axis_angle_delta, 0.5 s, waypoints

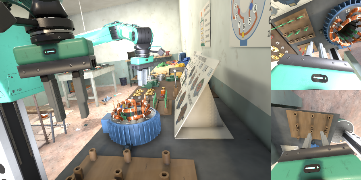R 568 -342 1033, 1 0 -100, -96 -26 -1, 32. L 605 137 980, -12 6 -99, -49 -87 1, 21. Base. Camera 749 -570 1122, -25 94 -23, 97 22 -13

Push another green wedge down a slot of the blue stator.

right position: 0.0 0.1 0.0; rotation: -0.95 0.30 0.00 0.1
left position: 4.5 14.6 -6.1; rotation: 0.01 0.00 1.00 27.3
base: 0.0 0.0 0.0
